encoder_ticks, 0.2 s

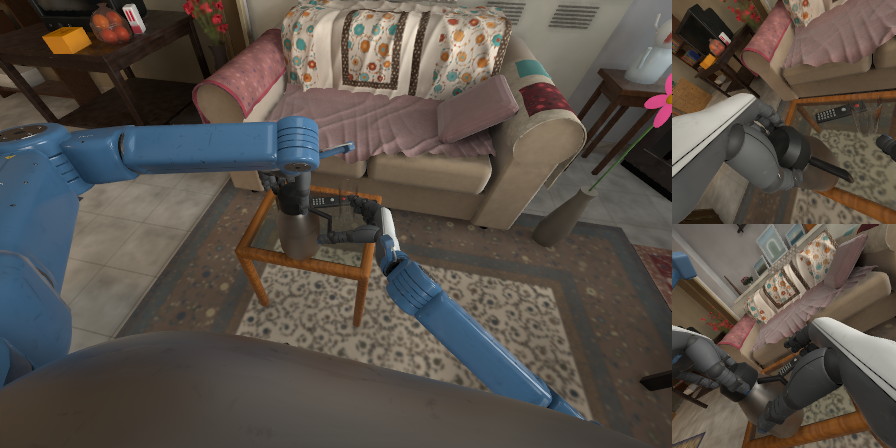R joints 15 27 -52 126 -12 -46 120, 605 111 217, 30 90 -30, 95 -32 -1, 136, tips 21 -16 175, 30 147 178, 5 149 178, -17 149 173, -40 147 146. L joints 76 50 -84 126 45 -107 111, 642 246 234, 0 1 -100, -75 -66 0, 83, tips 22 -18 177, 30 -122 178, 6 -123 178, -18 -116 172, -39 -126 155. Torso joints 99. Camera 131 18 764, 63 14 -76, 22 -98 0
2222,2350,1460,3482,1912,1524,3413,136,21,-16,175,30,147,178,5,149,178,-17,149,173,-40,147,146,2916,2614,1088,3484,2565,830,3312,83,22,-18,177,30,-122,178,6,-123,178,-18,-116,172,-39,-126,155,99

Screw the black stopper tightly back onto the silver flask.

2223,2350,1460,3482,1912,1523,3413,136,21,-15,176,30,148,177,5,150,178,-17,149,173,-39,147,145,2913,2613,1085,3484,2560,831,3315,69,23,-29,176,29,-115,178,6,-118,178,-18,-116,172,-40,-127,155,99
